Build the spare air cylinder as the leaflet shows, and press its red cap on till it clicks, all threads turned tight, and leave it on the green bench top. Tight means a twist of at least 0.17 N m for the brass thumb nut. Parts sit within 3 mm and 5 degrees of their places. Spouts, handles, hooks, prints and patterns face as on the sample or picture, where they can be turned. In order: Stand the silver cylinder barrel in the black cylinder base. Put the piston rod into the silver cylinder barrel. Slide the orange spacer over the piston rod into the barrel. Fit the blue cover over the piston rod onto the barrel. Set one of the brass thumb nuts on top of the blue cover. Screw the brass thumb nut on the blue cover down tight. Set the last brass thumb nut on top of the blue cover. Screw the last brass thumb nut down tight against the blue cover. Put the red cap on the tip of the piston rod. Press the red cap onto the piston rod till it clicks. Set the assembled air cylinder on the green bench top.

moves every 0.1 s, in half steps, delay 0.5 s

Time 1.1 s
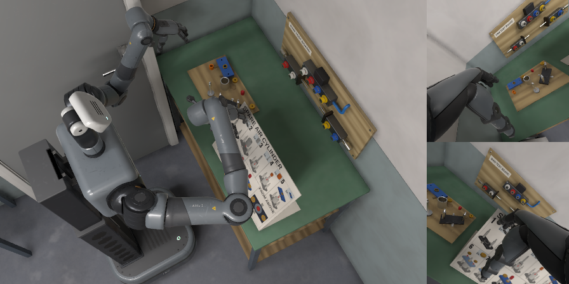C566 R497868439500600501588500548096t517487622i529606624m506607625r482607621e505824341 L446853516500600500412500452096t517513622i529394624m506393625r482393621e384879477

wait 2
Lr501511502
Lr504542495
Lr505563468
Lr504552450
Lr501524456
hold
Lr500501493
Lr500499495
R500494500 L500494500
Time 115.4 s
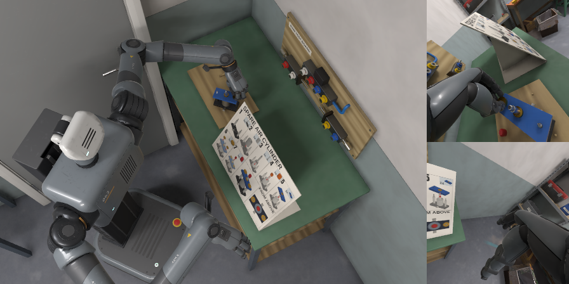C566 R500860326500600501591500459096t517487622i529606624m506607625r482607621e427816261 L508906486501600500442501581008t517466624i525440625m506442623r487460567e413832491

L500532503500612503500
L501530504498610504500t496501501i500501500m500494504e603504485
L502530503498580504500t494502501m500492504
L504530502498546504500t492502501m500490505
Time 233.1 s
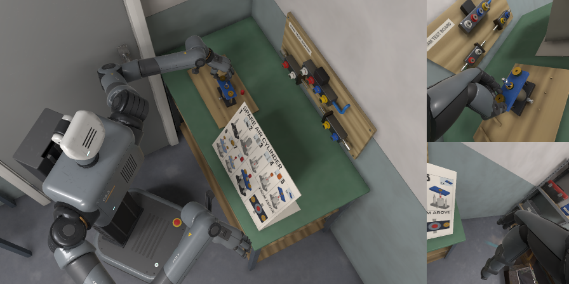C566 R501860327500600500591500459096t517487622i529606624m506607625r482607621e428816261 L494908510500600500400500505020t520471623i525433625m506435624r487460558e390848476

L504502499503450500500t498496500m500505500
L500502500501480502500t500494499i500504499m500504499r500499503
L498500501500494500500t501488496i500505498m500505497r500500498
Lm500504498
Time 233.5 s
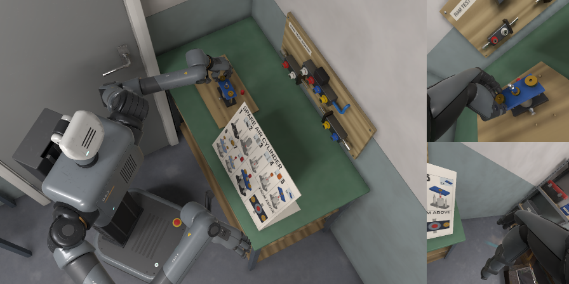C566 R500860327500600500591500459096t517487622i529606624m506607625r482607621e428816261 L494907510500600499418499443026t519473623i526430625m506431624r487460558e390861465

L500500500m500504498r500500497
Li500505499r500500498
Lt500496499i500502499m500502499r500500499
Lt500501500i500499500m500499500r500500502
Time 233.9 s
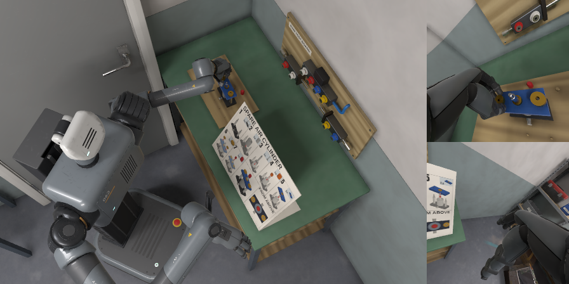C566 R501860327500600500591500459096t517487622i529606624m506607625r482607621e428816261 L495907510500600500442500419019t517471624i525435625m506435625r487460566e397871455

Lt500501500r500500502
Lt500502500i500498500m500498500
Lt500502500i500498500m500498500
Li500498500
Li500499500
Lt500501500m500499500r500500501
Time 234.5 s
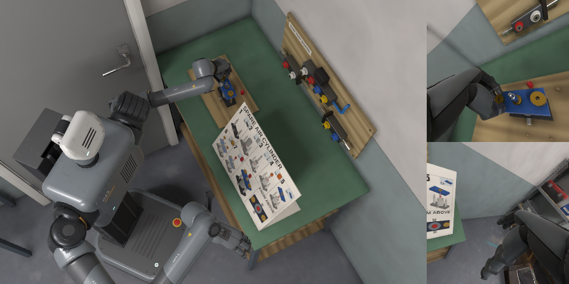C566 R500860327500600500591500459096t517487622i529606624m506607625r482607621e428816261 L495907510500600500442500419020t517471623i525435624m506435624r487460564e397871455

L500496500t500501500
L500490500i500499500m500499500r500500501
L500486500t500501500r500500501
L500486500
L500490500
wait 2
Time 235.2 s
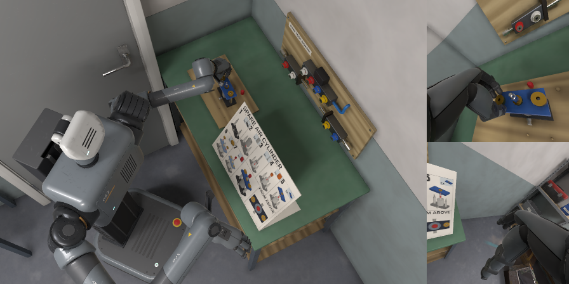C566 R501860327500600500591500459096t517487622i529606624m506607625r482607621e428816261 L495907510500600500442500419025t516474623i525432624m506432624r487460566e397871455

Lt500496500i500503500m500504500
Li499509500
Lm500504500
Lt500497500i500504500m500505500
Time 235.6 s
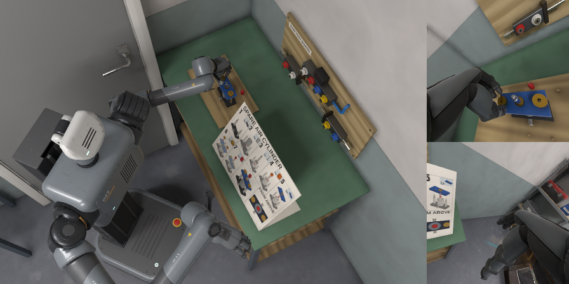C566 R500860327500600500591500459096t517487622i529606624m506607625r482607621e428816261 L495905510500600500442500419026t516475623i525431624m506432624r487460566e397870456

Lt500497500i500503500
Lm500504500
Lt500497500
Lt501500500m500501500
Lt501492498i500504499m500504499r500500499
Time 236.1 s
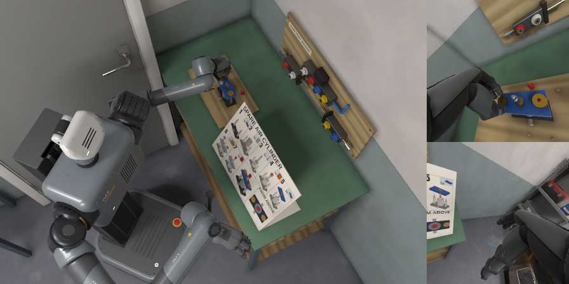C566 R500860327500600500591500459096t517487622i529606624m506607625r482607621e428816261 L495905510500600500442500419018t516471623i525438624m506435624r487460566e397870456

Lt500498500i500499500m500501500r500500501
Lt500495499i500502499m500502499r500500499
Lt500503502i500498501m500498501r500500501
Lt500499500i500501500m500501500r500499500
Lt500502501i500498501m500499501r500500501
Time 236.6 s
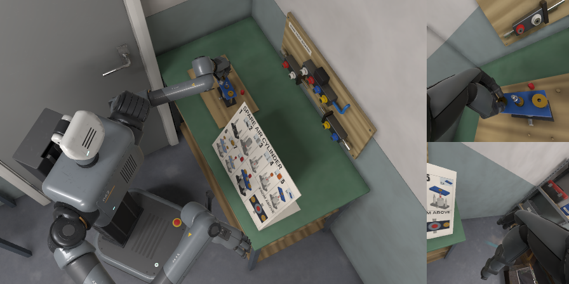C566 R500860327500600500591500459096t517487622i529606624m506607625r482607621e428816261 L495905510500600500442500419010t517468623i525441624m506440624r487460566e397870456

Li500499500m500499500
hold
hold
hold
hold
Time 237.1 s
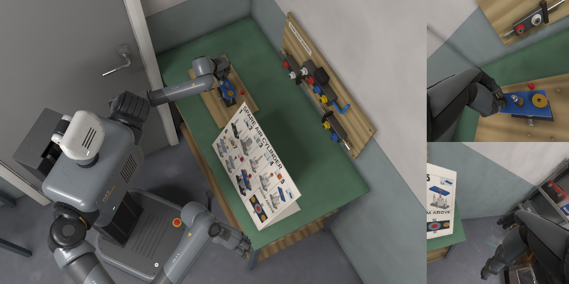C566 R500860327500600500591500459096t517487622i529606624m506607625r482607621e428816261 L495905510500600500442500419008t517465624i525441625m506441624r487460567e397870456

hold
L499504498
L499510498
L499514498
L499520498
L499528498
L499532498m500499502
L497534500
Lm500499503
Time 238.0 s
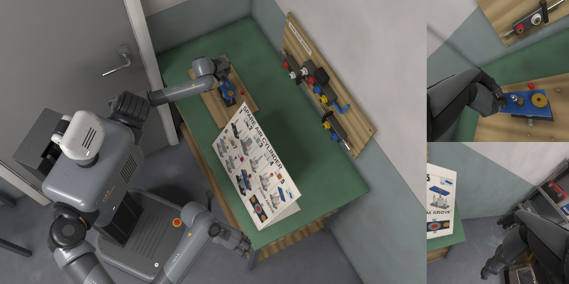C566 R500860327500600500591500459096t517487622i529606624m506607625r482607621e428816261 L495905510500600500442501419008t517466624i525441625m506441624r487460567e397870456

hold
Lm500498504
L496534498495500503500t500499500
L496536498495510503500m500497504
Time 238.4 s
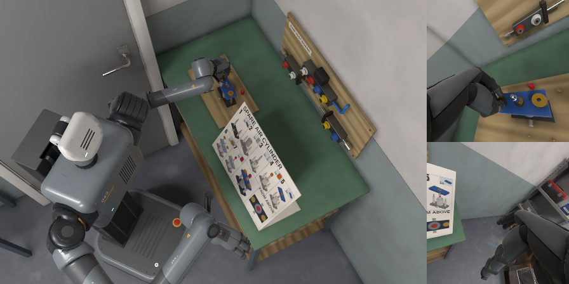C566 R500860326501600501591500459096t517487622i529606624m506607625r482607621e428816261 L495905510501600502442502419008t517466624i525441624m506442623r487460567e397871455

L496536498495524503500m500496504
L496538498495540503500
L496538498495554503500m500495504
L496538498495560503500t498499500m500494505
L497536500495562503500t497500500m500493505
L497536502495560503500t496501500m500491506
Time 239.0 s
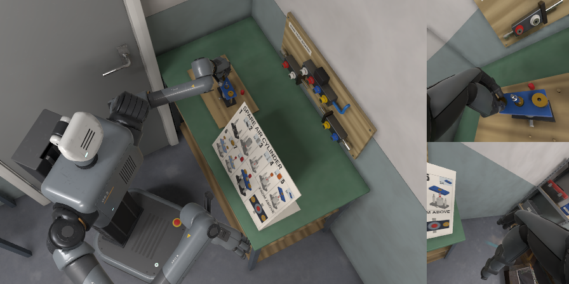C566 R500860326501600501591500459096t517487622i529606624m506607625r482607621e428816261 L495905510501600502439503421008t517466624i525441624m506443623r487460567e397870456

L497536502497554502500i500501500m500489506
L497534502497534502500t495503500m500487506
Lt494503501m500486507
Lt494504501m500485507
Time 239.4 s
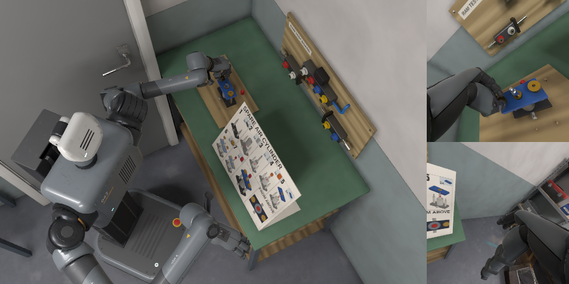C566 R500860326501600501591500459096t517487622i529606624m506607625r482607621e428816261 L495906510501600502415502448005t519464623i525440625m506445623r487460567e390862463

Lt493504501m500483507
L498536504497502502500t493505501i500502500m500482507
L498536504497512502500t493506501m500481507
L498538504497524502500t493506501m500480507
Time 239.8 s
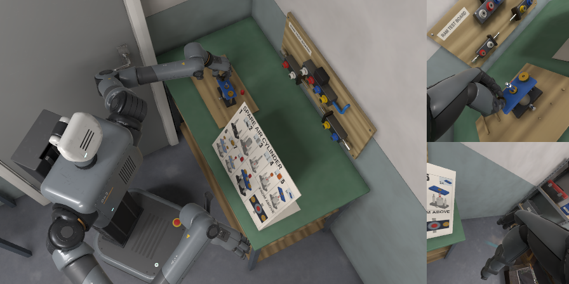C566 R500860326501600501591500459096t517487622i529606624m506607625r482607621e428816261 L494906509501600502402502483003t519463623i525440625m506447622r487460567e388851473

L497540507498534504500t493507501i500502499m500480507
L499540508498542504500m500479508
L497540510498542504500t492508502m500479508
L497540510498538504500t492509502m500478508
L500540510498524504500m500477508
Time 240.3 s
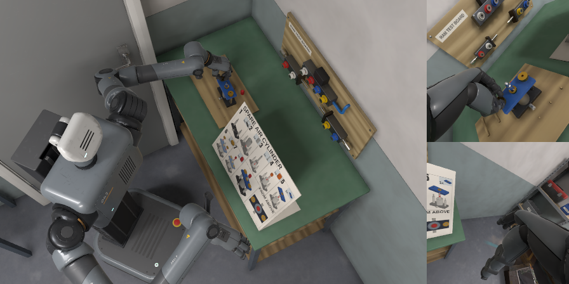C566 R500860326501600501591500459096t517487622i529606624m506607625r482607621e428816261 L494906509502600502401502487003t518463623i525440625m506446623r487460567e388850473

Lt493511502m500476508
Lt493512502
Lt494512502m500475508
L500538507t495513503m500474509
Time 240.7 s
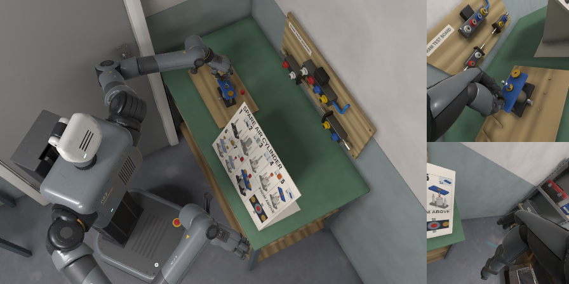C566 R499860326501600501591500459096t517487622i529606624m506607625r482607621e427816261 L494906509501600502401501515003t518462622i525441625m506445623r487460567e391844479

L500530507m500473509
L500522507t495514503m500472509
L500512507t498511501
L502504506497500502500t504496499m500472508e502508496
L502502503t505491498e504516492
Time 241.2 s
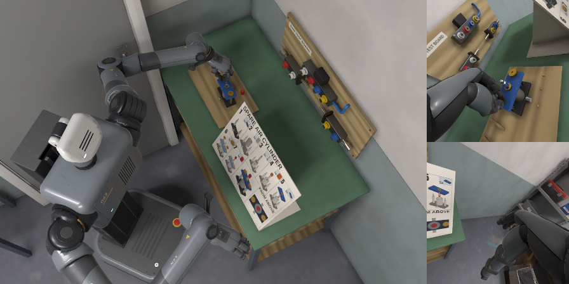C566 R499860326501600501591500459096t517487622i529606624m506607625r482607621e428816261 L494906509501600502403501525003t516462623i525441625m506444623r487460567e392843480

L503502500t505491498i500506498e504516492
Li500501500m500484504e504510495
Li500499501m500489503
L505508494498502501500i500498501m500493502
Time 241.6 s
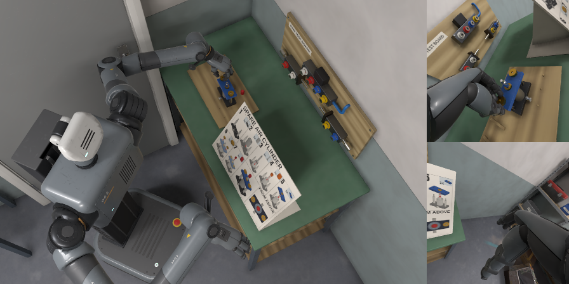C566 R500860326501600501591500459096t517487622i529606623m506607625r482607621e428816261 L494905510501600501403500525019t511475626i525438625m506441625r487460567e392843480

Li500499500m500496501
L505508497m500497500
Lm500499500
L500506500m500501500
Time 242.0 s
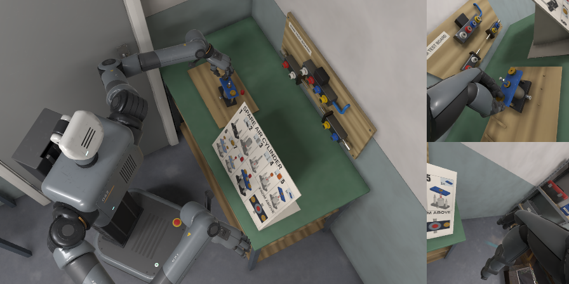C566 R500860327501600500591500459096t517487622i529606624m506607625r482607621e428816261 L493904511500600501403500524014t517466624i524443624m506429629r487460567e392845479

L500504500m500502499
L500502500m500504499
L500498500m500505498
L500492500t500505500i501494500m500500498
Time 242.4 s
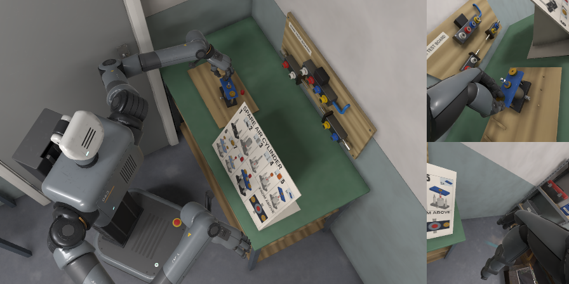C566 R500860327500600500591500459096t517487622i529606624m506607625r482607621e428816261 L494904510500600500403500525013t517466623i525441625m506431629r487460567e392845479

L500492500t500510500i501489500m500495498
L500496500
L500498500m500497499
hold
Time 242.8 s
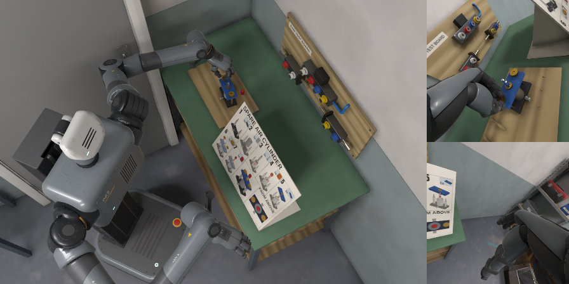C566 R500860327500600500591500459096t517487622i529606624m506607625r482607621e427816261 L494905510500600500403500525012t517466623i525441625m506434627r487460567e392845479

hold
hold
hold
L502500499500482500500t500501500
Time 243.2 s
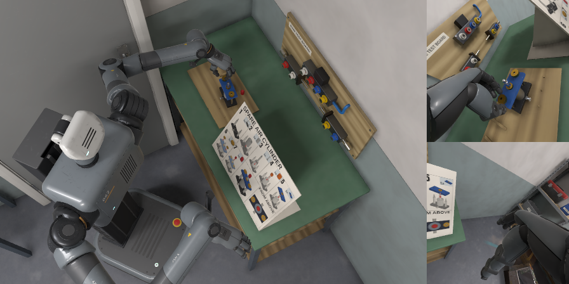C566 R500860327500600500591500459096t517487622i529606624m506607625r482607621e427816261 L494903510500600500403500525027t517474623i526431625m506431625r487460567e392845479

L503502498500466500500
L503504498500454500500
L506502498500446500500
L508502497500442500500
L508506497499446498500e501550460
L506512498500460500500
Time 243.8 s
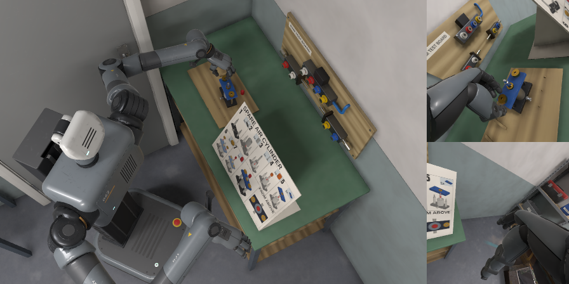C566 R501860327500600500591500459096t517487622i529606624m506607625r482607621e428816261 L494903510500600500402500520029t517476623i526430625m506430625r487460567e391845479

L503518498500474500500
L502512499
hold
hold
